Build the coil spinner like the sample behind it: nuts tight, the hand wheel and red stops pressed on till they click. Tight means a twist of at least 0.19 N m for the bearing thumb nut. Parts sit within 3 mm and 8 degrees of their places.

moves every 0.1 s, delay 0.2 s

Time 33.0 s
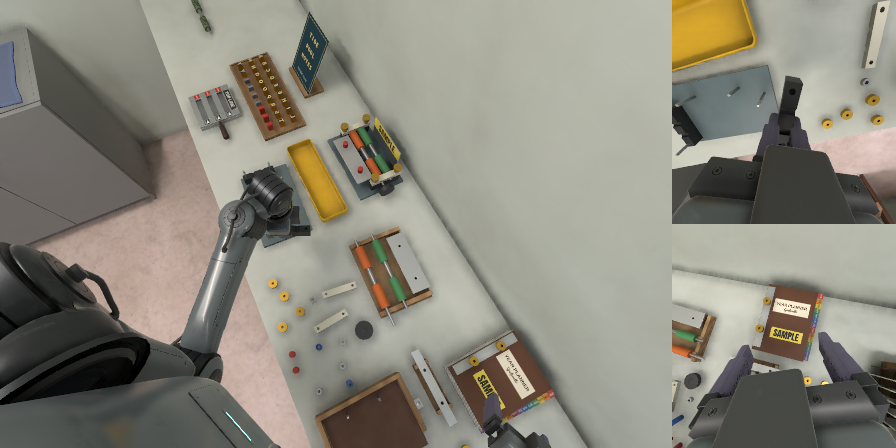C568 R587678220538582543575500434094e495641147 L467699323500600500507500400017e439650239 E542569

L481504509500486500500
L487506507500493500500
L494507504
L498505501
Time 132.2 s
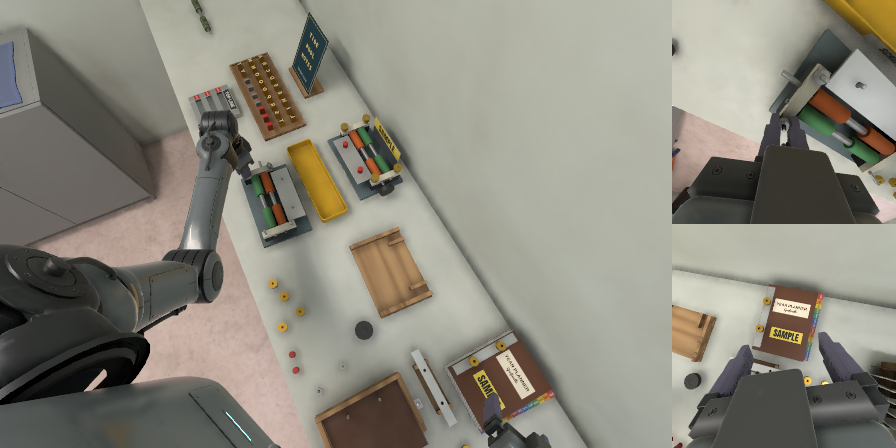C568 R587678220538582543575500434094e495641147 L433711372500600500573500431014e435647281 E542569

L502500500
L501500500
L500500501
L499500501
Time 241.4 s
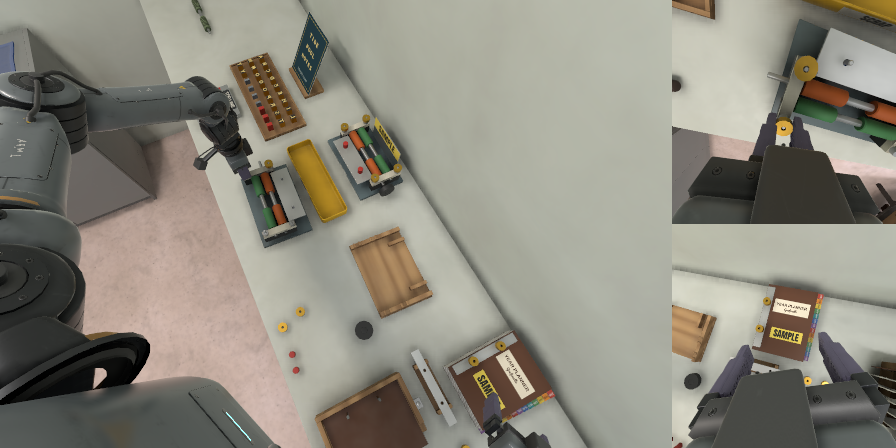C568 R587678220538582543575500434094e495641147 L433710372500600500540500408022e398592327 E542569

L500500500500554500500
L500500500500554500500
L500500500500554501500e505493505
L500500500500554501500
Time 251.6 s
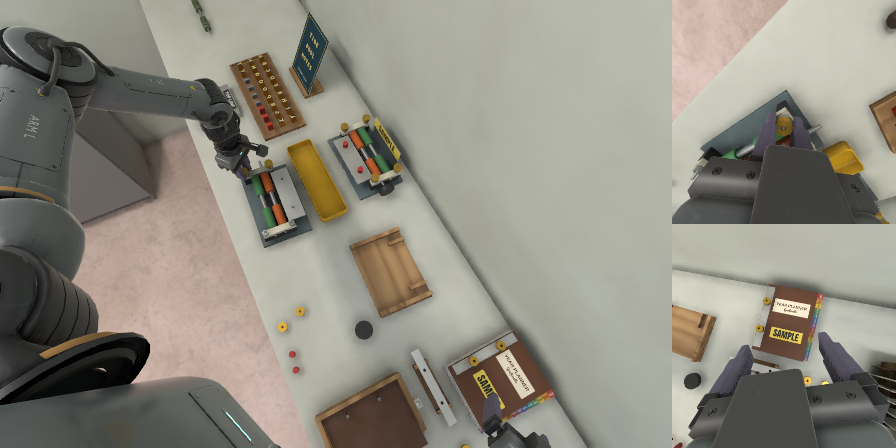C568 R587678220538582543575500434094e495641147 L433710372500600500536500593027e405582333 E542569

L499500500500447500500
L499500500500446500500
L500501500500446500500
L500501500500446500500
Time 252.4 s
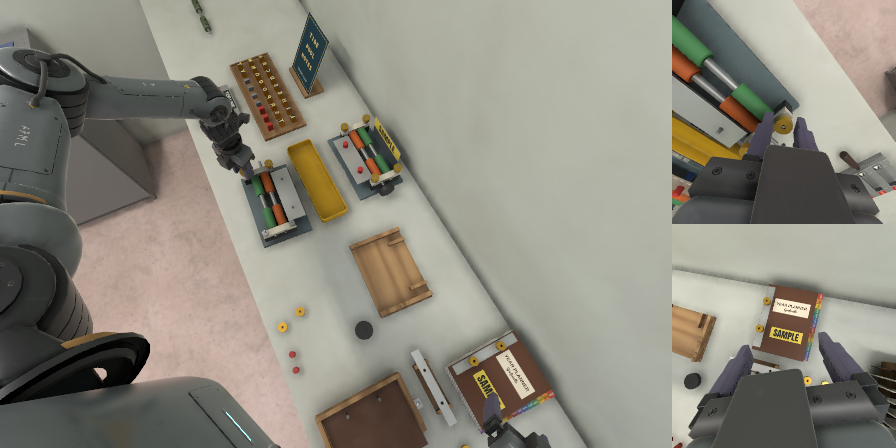C568 R587678220538582543575500434094e495641147 L433709372500600500409500541032e401586330 E542569

L500500499499446500500
L500500500500446500500
L500500500500446500500
L499500500500446500500
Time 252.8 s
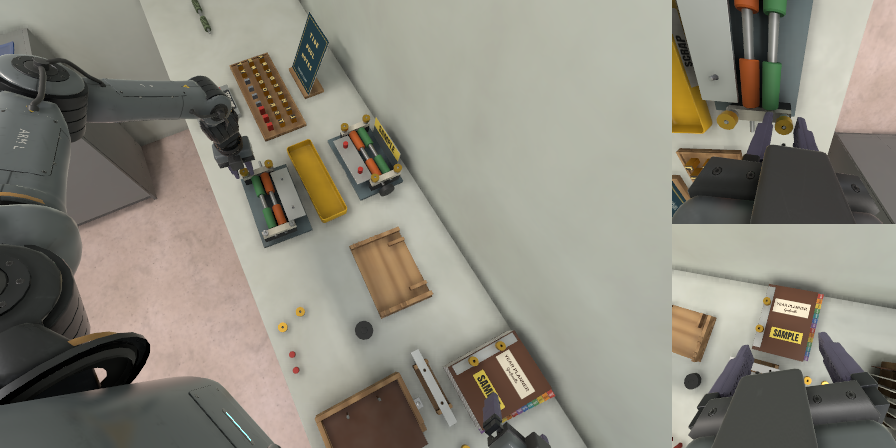C568 R587678220538582543575500434094e495641147 L433709372500600500408500461032e400588329 E542569

L499500500500446500500
L500500500500446500500e499502499
L500500500500446500500
L501500500500446500500
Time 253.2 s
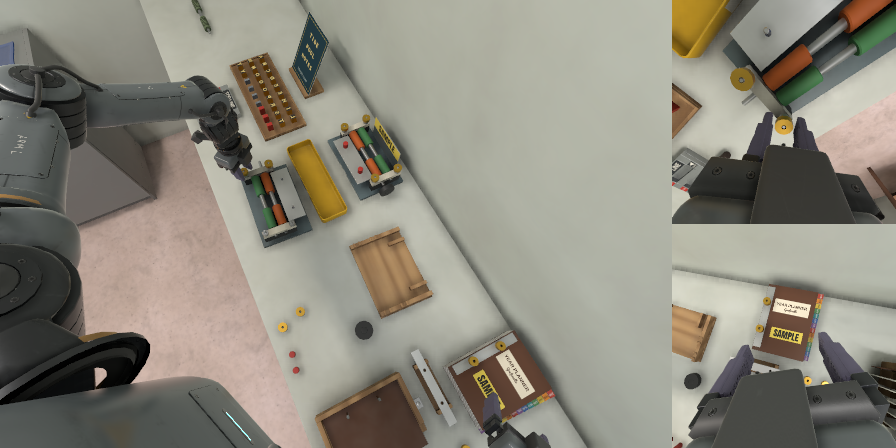C568 R587678220538582543575500434094e495641147 L433709372500600500467500406032e399591328 E542569

L500501499500446500500
L500500500500446500500
L500500500500446500500
L500500500500446500500
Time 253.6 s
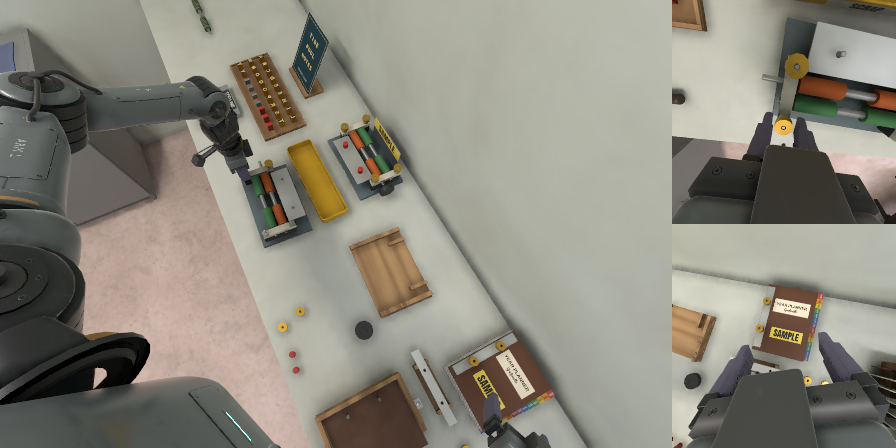C568 R587678220538582543575500434094e495641147 L433709372500600500547500412032e398592327 E542569

L500500500500446500500e499503499
L500500500500446499500
L501500501500446499500
L500500500500449500500
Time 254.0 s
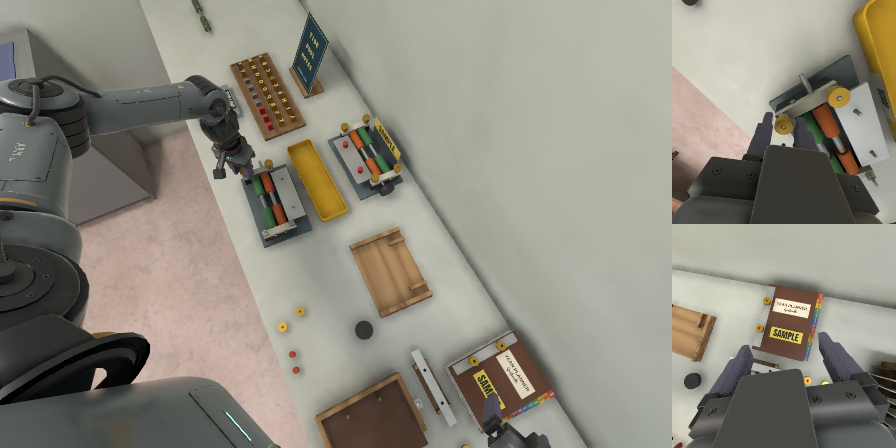C568 R587678220538582543575500434094e495641147 L433709372500600500597500474032e397594326 E542569

L500500499500469500500
L500500500500490500500
hold
L500500500500500500500
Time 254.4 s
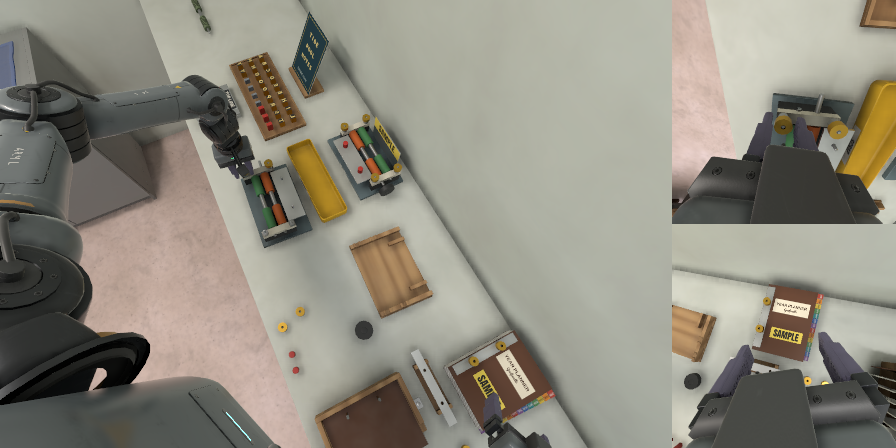C568 R587678220538582543575500434094e495641147 L433709372500600500595500532032e397596325 E542569

hold
L500500500500500500468
L500500500500501500500
L500500500500503500500
L500500500500507500500
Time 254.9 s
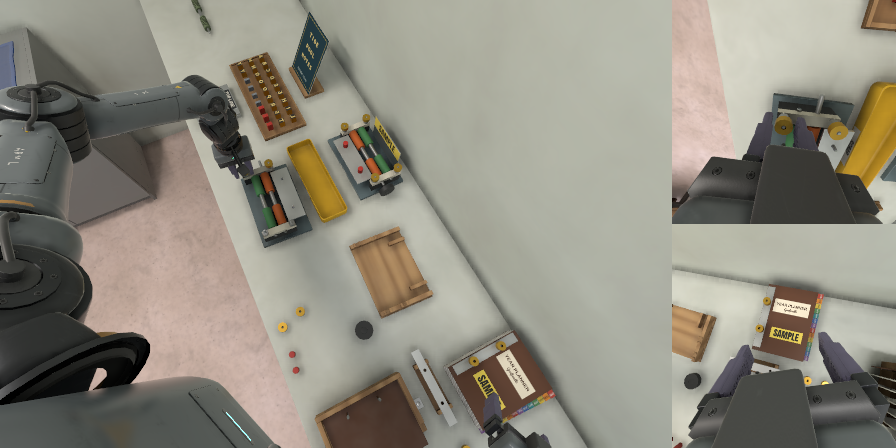C568 R587678220538582543575500434094e495641147 L433709372500600500594500533032e397596325 E542569

L500500500500514500500
L500500500500531500500
L500500500500546500500
L500500500500553500500e503493504
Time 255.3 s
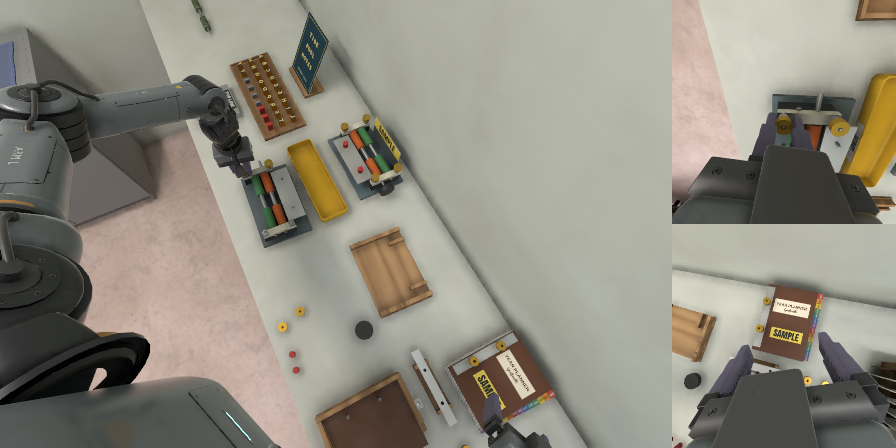C568 R587678220538582543575500434094e495641147 L433709372500600500598500521023e397596325 E542569

L500500500500554500500
L500500500500554500500
L500500500500554500500
L500500500500554500500
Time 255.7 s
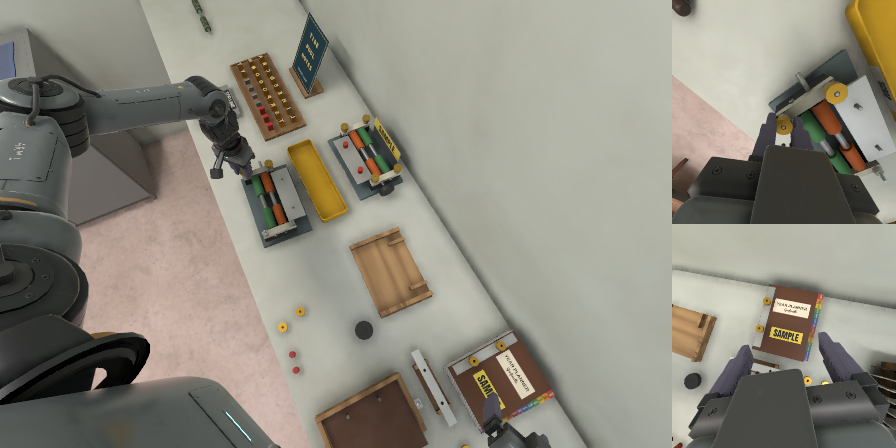C568 R587678220538582543575500434094e495641147 L433709372500600500586500448023e398594326 E542569

L500499500500554500500
L500499500500554500500
L500499500500554500500e503493504
L500499500500554500500
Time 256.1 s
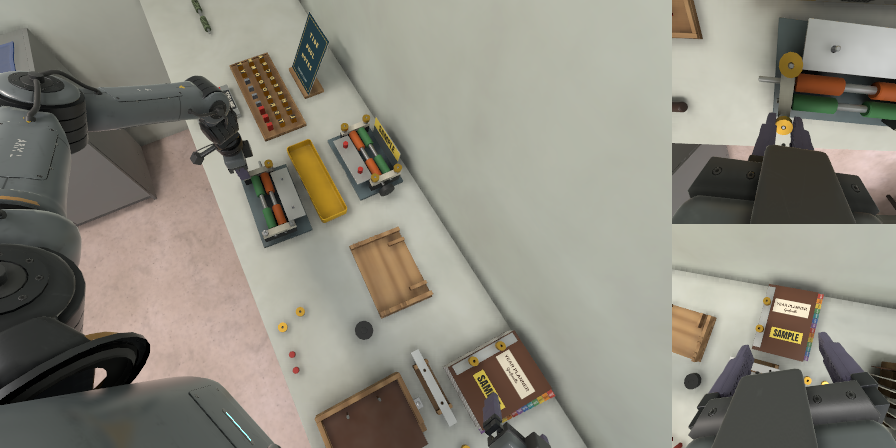C568 R587678220538582543575500434094e495641147 L433709372500600500520500402023e398592327 E542569

L500499500500554500500
L500499500500554500500
L500499500500554500500
L500499500500555500500
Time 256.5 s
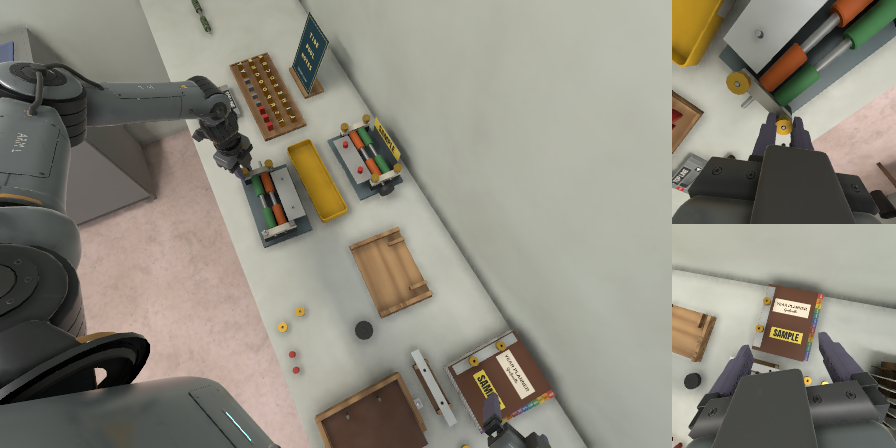C568 R587678220538582543575500434094e495641147 L433709372500600500442500419023e399590328 E542569

L500499500500555500500
L500499500500554500500e504493504
L500499500500554500500
L500499500500554500500
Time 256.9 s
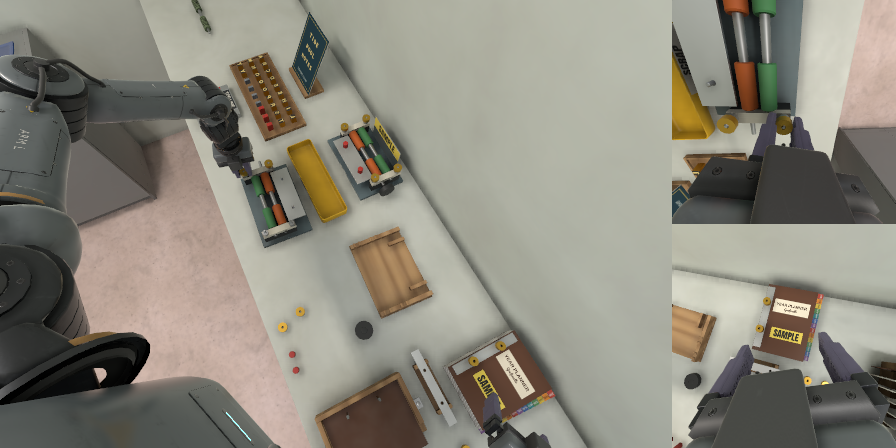C568 R587678220538582543575500434094e495641147 L433709372500600500401500489023e400588329 E542569

L500499500500554500500
L500499500500554500500
L500499500500554500500
L500499500500554500500e505492504
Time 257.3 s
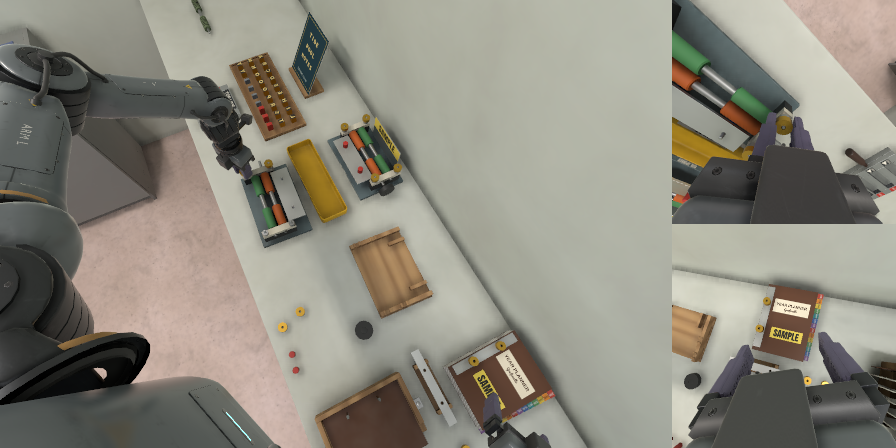C568 R587678220538582543575500434094e495641147 L433709372500600500424500565023e402586331 E542569

L500499500500554500500
L500499500500554500500
L500499500500551500500
L500499500500532500500
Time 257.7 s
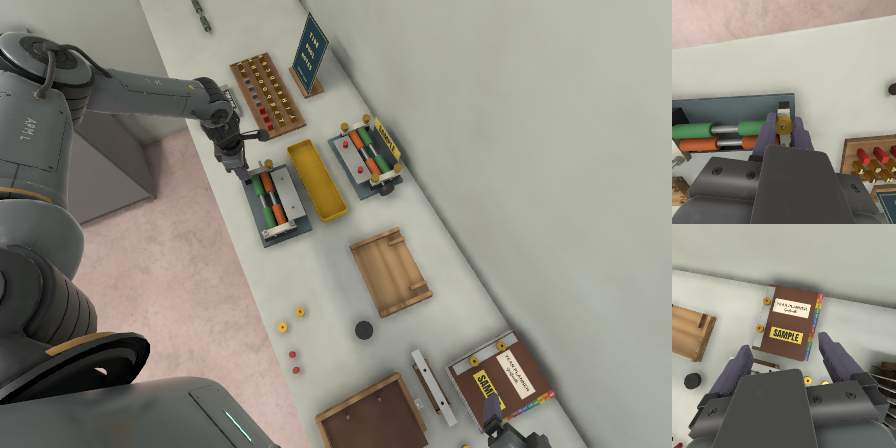C568 R587678220538582543575500434094e495641147 L433709372500600500496500600023e404583332 E542569

hold
hold
L500499500500500500500
L500499500500500500510
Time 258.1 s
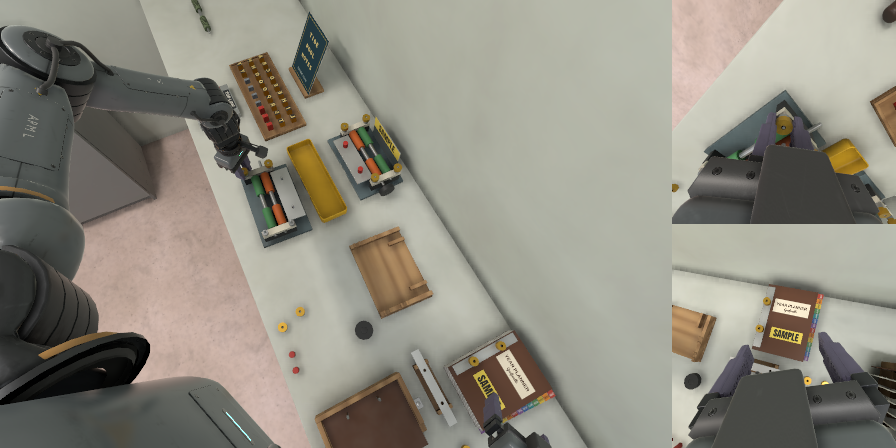C568 R587678220538582543575500434094e495641147 L433709372500600500543500590023e405582333 E542569

L500499500500499500508
L500499500500497500500
L500499500500493500500
L500499500500486500500
L500499500500469500500
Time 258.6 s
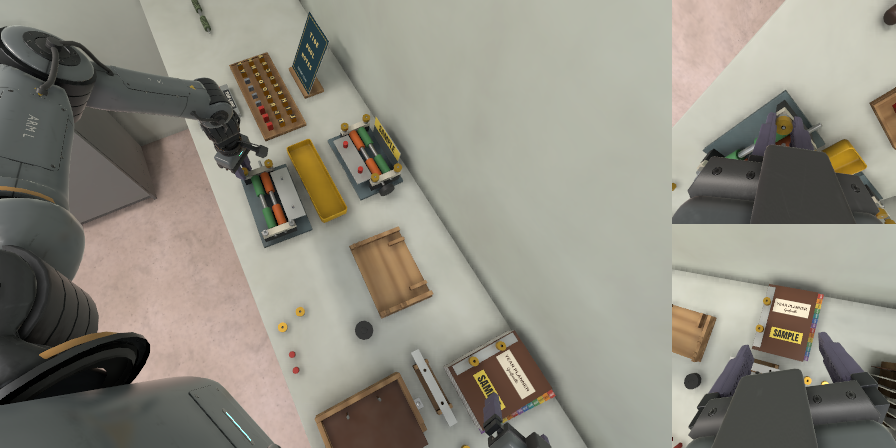C568 R587678220538582543575500434094e495641147 L433709372500600500541500591024e405582333 E542569

L500500500500453500500
L499500500500447500500
L499500500500446500500
L500500500500445500500
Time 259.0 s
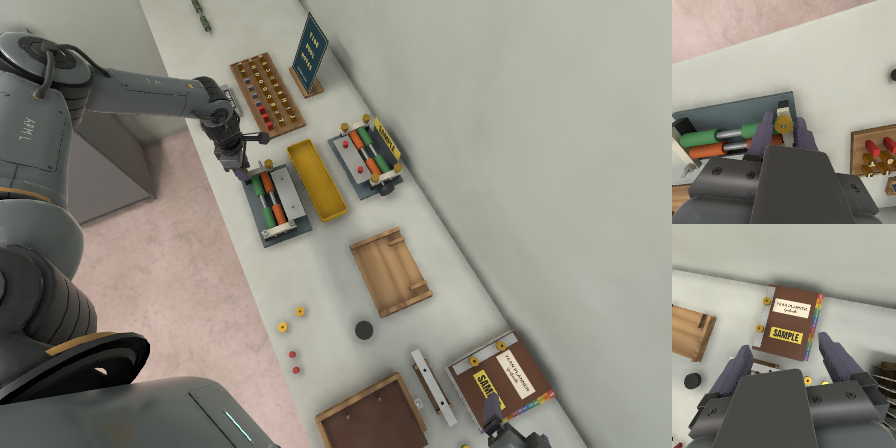C568 R587678220538582543575500434094e495641147 L433709372500600500488500599031e404583332 E542569

L501500500500445500500e498503498
L500500500500446500500
L500500500500445500500
L500501500500445500500
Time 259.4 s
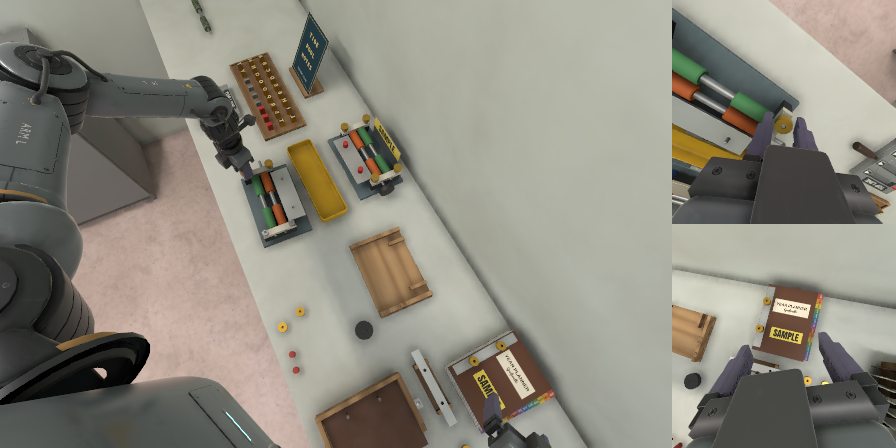C568 R587678220538582543575500434094e495641147 L433709372500600500418500558031e402585331 E542569

L500500500500445500500
L500500500500446500500
L500500500500446500500
L500500500500445500500e499502499
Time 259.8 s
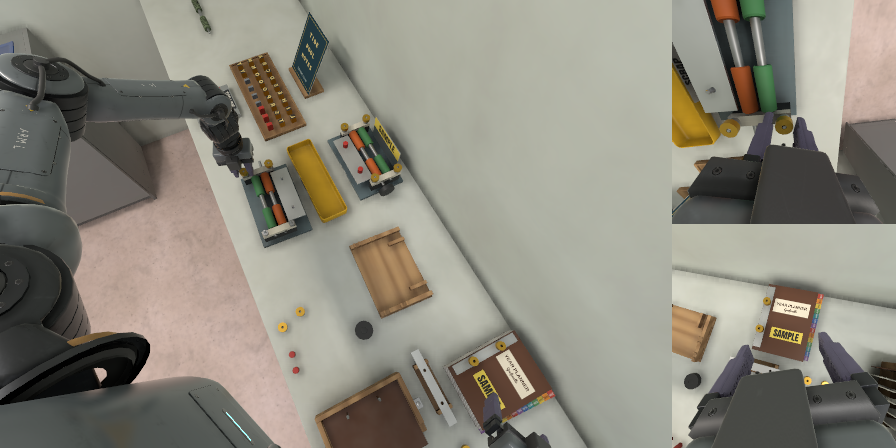C568 R587678220538582543575500434094e495641147 L433709372500600500402500478031e400588329 E542569

L500500500500445500500
L500500500500446500500
L499500500500446500500
L500500500500445500500
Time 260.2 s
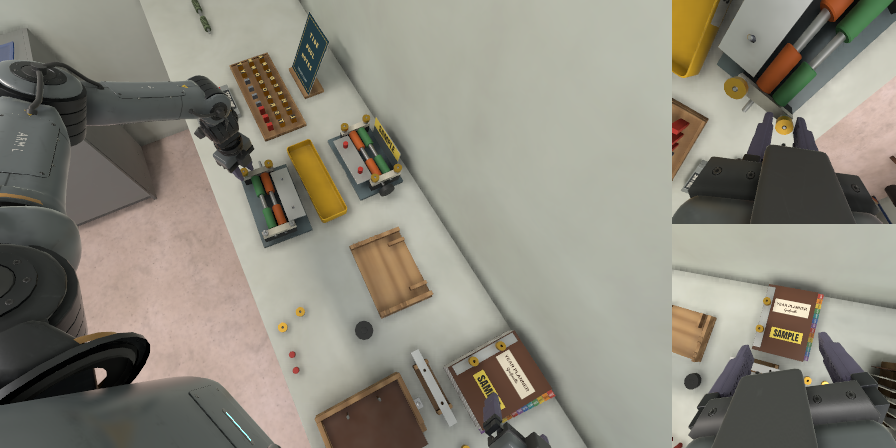C568 R587678220538582543575500434094e495641147 L433709372500600500451500413031e399589328 E542569

L500500500500445500500
L500500500500446500500
L500500500500446500500e500502500
L501500500500446500500
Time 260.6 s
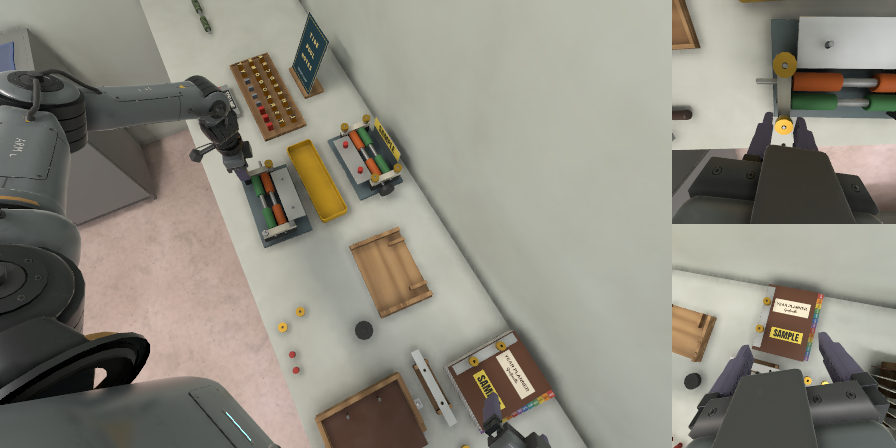C568 R587678220538582543575500434094e495641147 L433709372500600500531500405031e398592327 E542569

L501500500500449500500
L500500499500468500500
hold
hold
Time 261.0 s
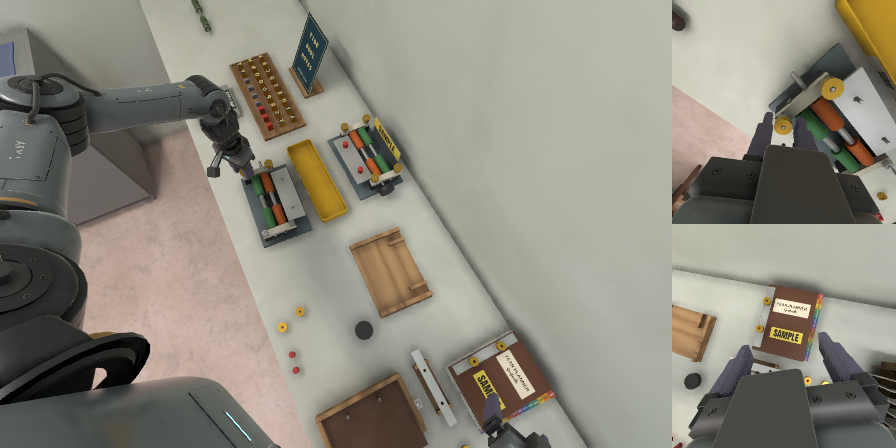C568 R587678220538582543575500434094e495641147 L433709372500600500588501453031e398593326 E542569

hold
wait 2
L499501500
hold
L500501500
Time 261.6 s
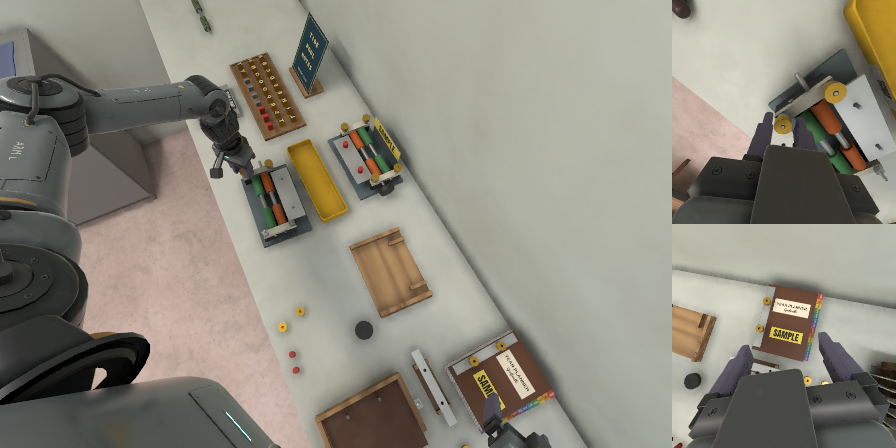C568 R587678220538582543575500434094e495641147 L433709372500600500590500456031e397593326 E542569

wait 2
L500500500500500500469
L500500500500502500500
L500500500500507500500
L500500500500514500500
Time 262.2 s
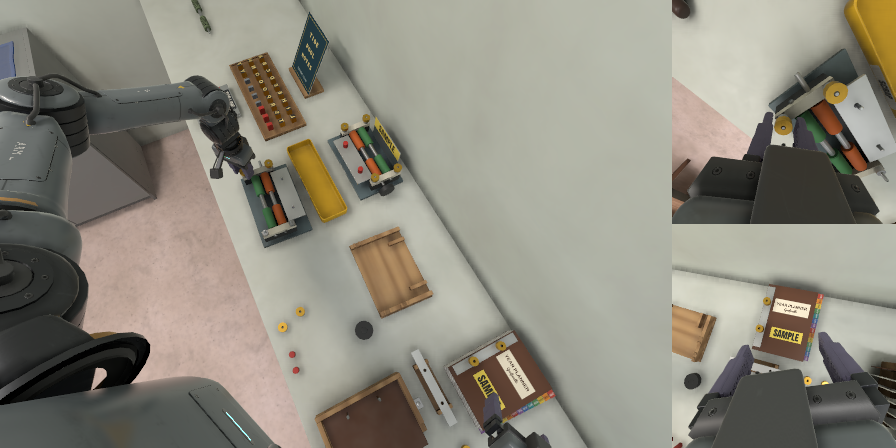C568 R587678220538582543575500434094e495641147 L433709372500600500590500456031e398594326 E542569

L500500500500530500500
L500500500500545500500
L500500500500551500500
L500500500499552500500
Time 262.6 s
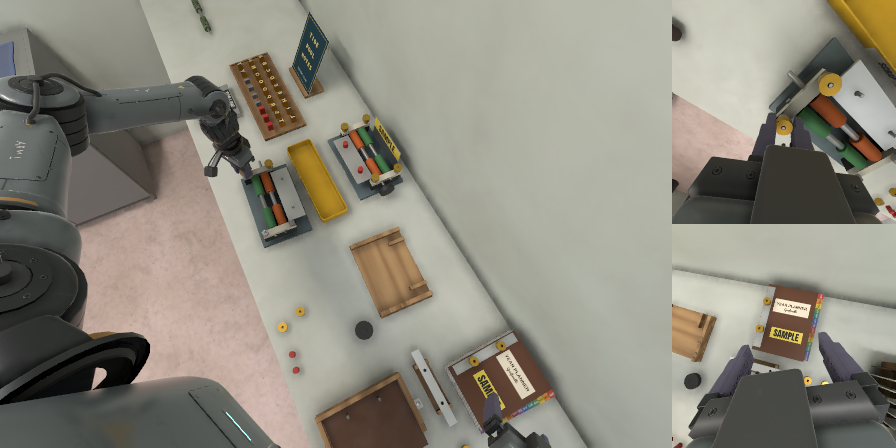C568 R587678220538582543575500434094e495641147 L433709372500600500576500434023e398593326 E542569

L500500500499551500500
L500500500500552500500
L500499500500552500500e504493505
L500499500500552500500
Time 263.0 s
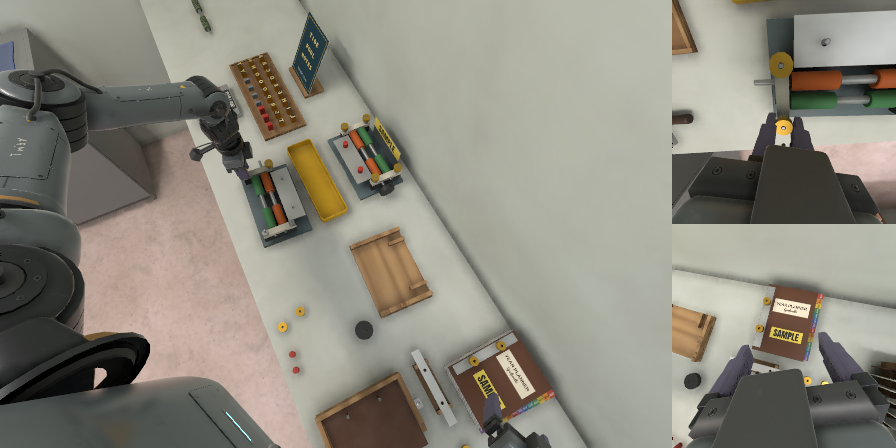C568 R587678220538582543575500434094e495641147 L433709372500600500508500400023e398592327 E542569

L500499501500552500500
L500499501500552500500
L500499501500552500500
L500499501500552500500
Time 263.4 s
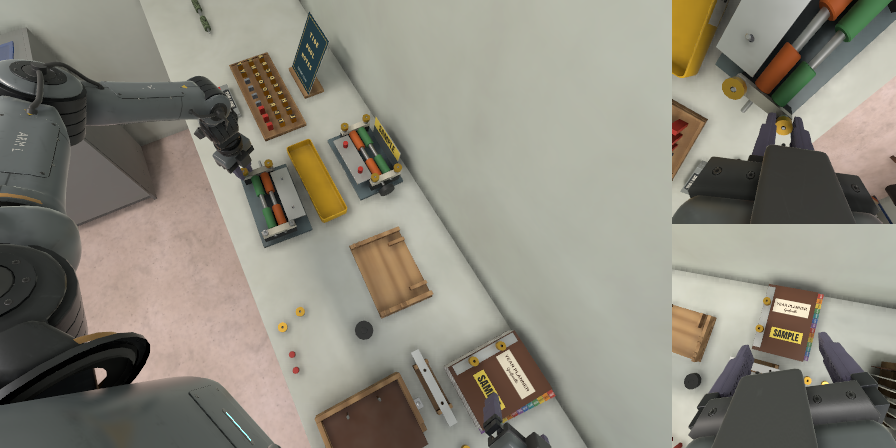C568 R587678220538582543575500434094e495641147 L433709372500600500434500425023e400589328 E542569

L500499501500552500500
L500499501500552500500
L500499501500552500500e505493504
L500499501500551500500
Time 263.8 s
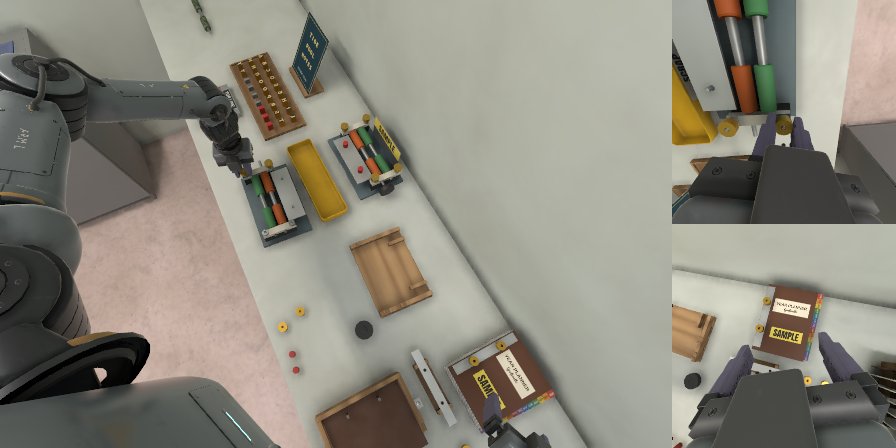C568 R587678220538582543575500434094e495641147 L433709372500600500400500495023e401588329 E542569

L500499501500544500500
L500499501500536500500
L500499501500528500500
L500499501500521500500
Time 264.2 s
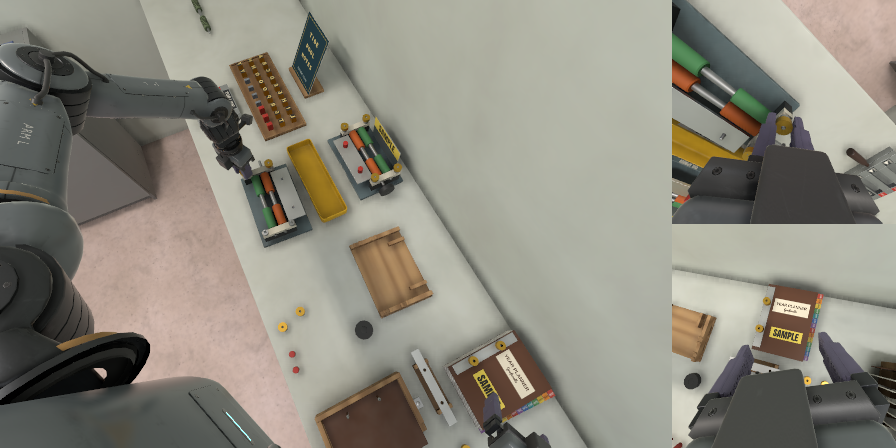C568 R587678220538582543575500434094e495641147 L433710372500600500423500564023e402586331 E542569

L500499501500512500500
hold
hold
L500499501500514500500
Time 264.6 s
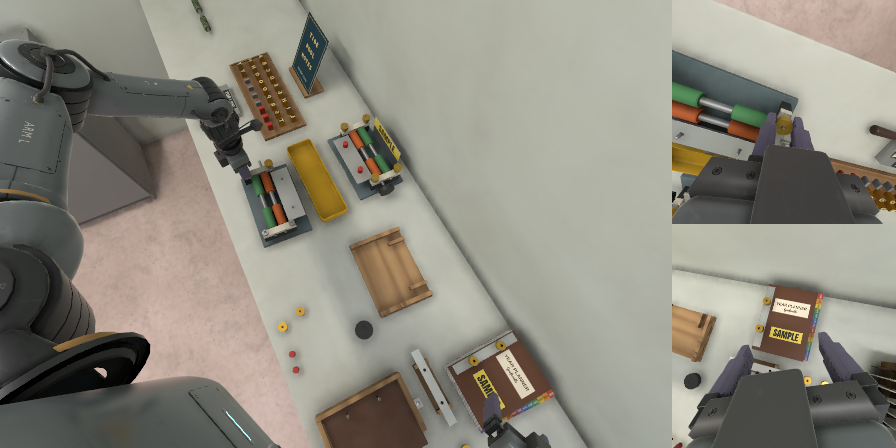C568 R587678220538582543575500434094e495641147 L433710372500600500446500584023e403585331 E542569

L500499501500526500500
L500499500500530500500
L499499500500528500500
L499499500500518500500
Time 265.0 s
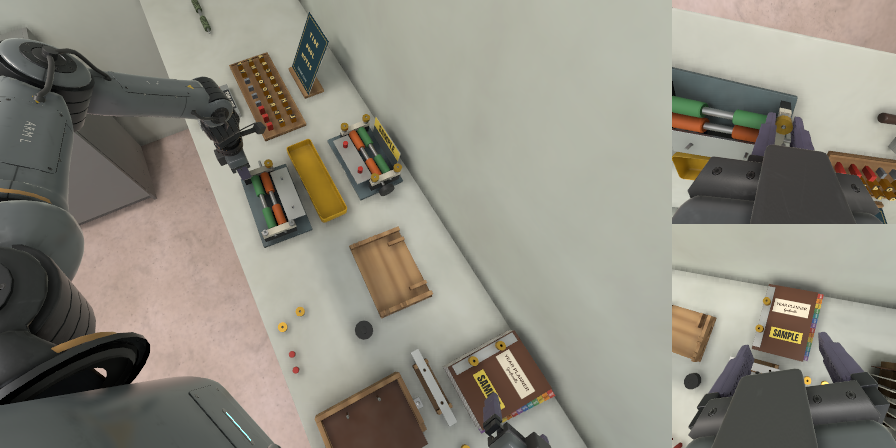C568 R587678220538582543575500434094e495641147 L433710372500600500463500593024e403585331 E542569

hold
hold
hold
hold
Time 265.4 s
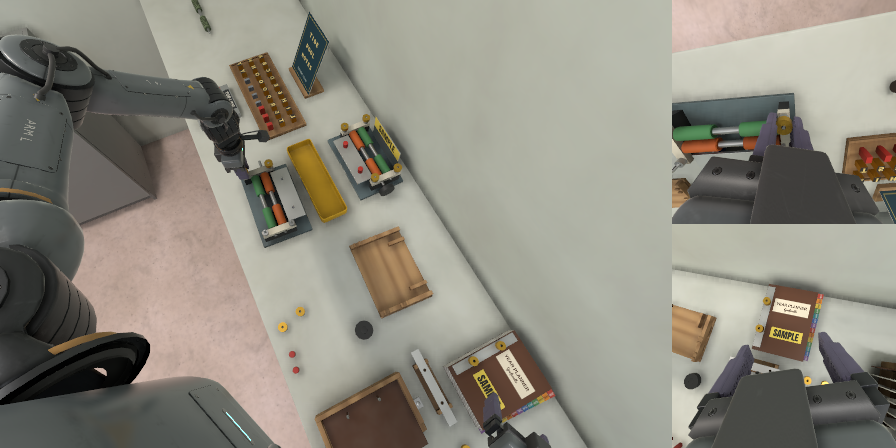C568 R587678220538582543575500434094e495641147 L433709372500600500489500599022e404584332 E542569

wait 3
L500498501500513500500
L500498501500523500500
L500498501500518500500
hold
hold
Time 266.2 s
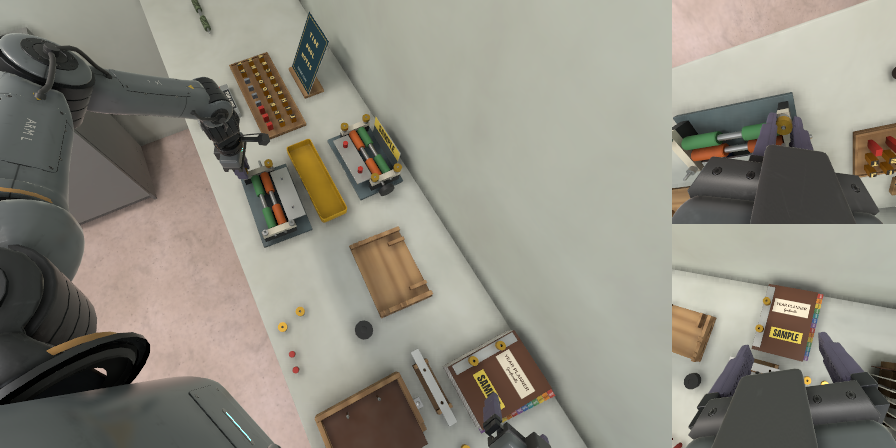C568 R587678220538582543575500434094e495641147 L433709372500600500505500600022e404583332 E542569

L500498501500502500510
L500498501500502500509
hold
hold
hold
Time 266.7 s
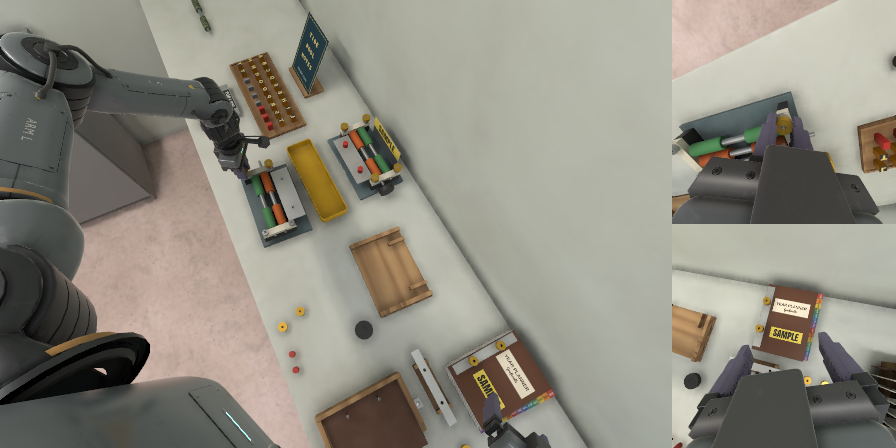C568 R587678220538582543575500434094e495641147 L433709372500600500510500599022e404583332 E542569

hold
hold
L500501499
hold
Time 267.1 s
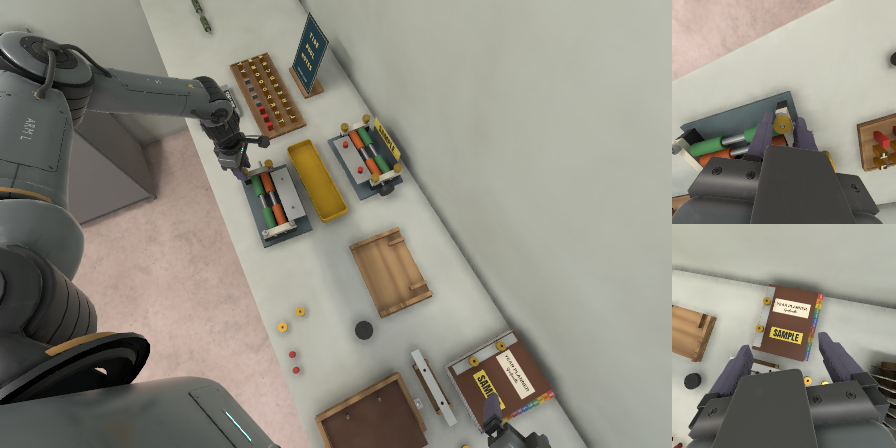C568 R587678220538582543575500434094e495641147 L433709372500600500512500599031e404583332 E542569

hold
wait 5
L500493499500500500505
L501485497
L505479489500497500500
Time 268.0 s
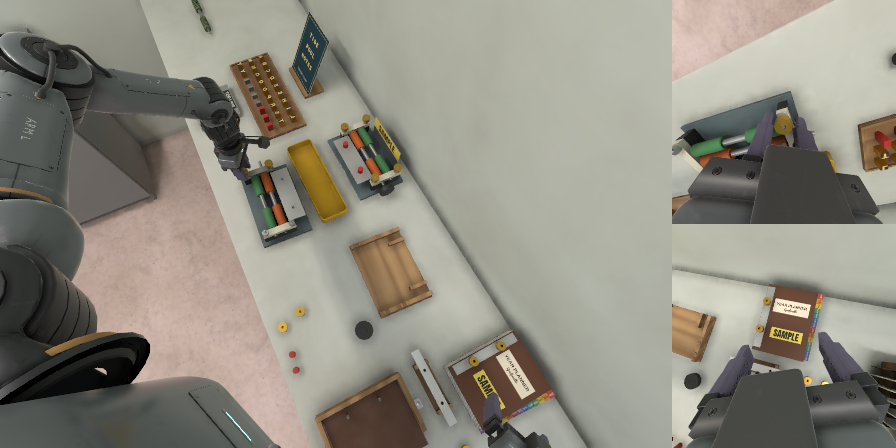C568 R587678220538582543575500434094e495641147 L433709372500600500512500599031e404583332 E542569

L511477477500493500500e482484494
L517485462500485500500e484489494
L522494451500476500500e489496495
L524499446500466500500
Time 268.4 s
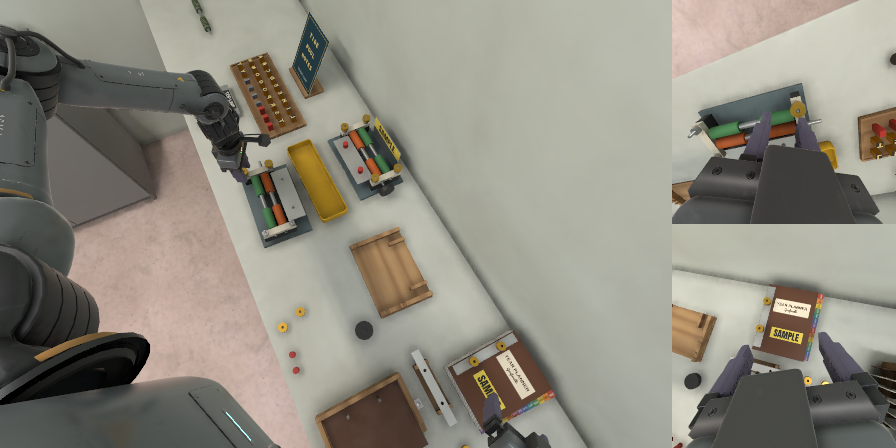C568 R587678220538582543575500434094e495641147 L437700364500600500504500600036e398578330 E542569

L524500446500459500500
L524501446499456500500
L525500447499455500500
L524500447500455500500
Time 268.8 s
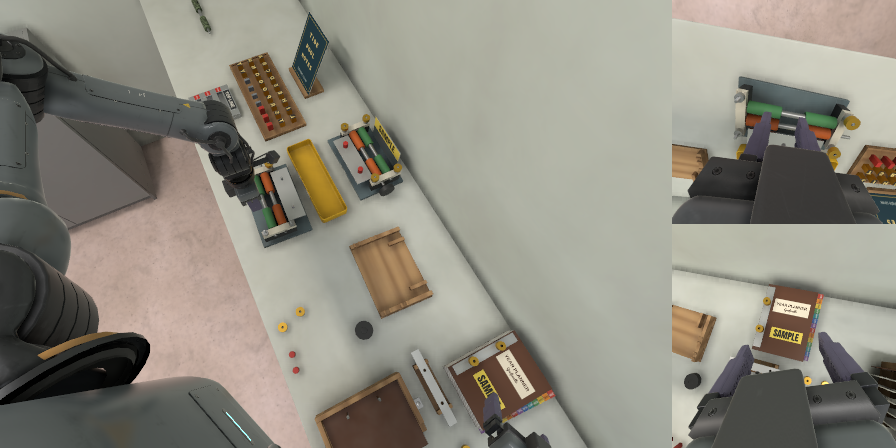C568 R587678220538582543575500434094e495641147 L447699341500600500452500588036e394578328 E542569

L524500446500455500500
L524500446500455500500e522515507
L524500446500455500500e528517508
L524500447500456500500e532521507
